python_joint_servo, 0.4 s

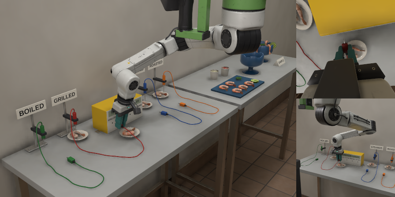R joints 35 79 -111 99 -120 68 -100, 794 108 56, 26 -3 -97, -11 -99 0, 17. Torso joints 540. Base. Camera -81 1162 759, 52 -76 -39, -83 -56 -1
arm.servo_j([0.608, 1.387, -1.930, 1.725, -2.093, 1.191, -1.750])
arm.gripper.move(0.017)
torso.move(0.540)
base.move(0.000, 0.000, 0.000)

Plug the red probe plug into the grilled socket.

arm.servo_j([0.609, 1.388, -1.931, 1.704, -2.087, 1.180, -1.771])
arm.gripper.move(0.000)
base.move(0.000, 0.000, -0.001)
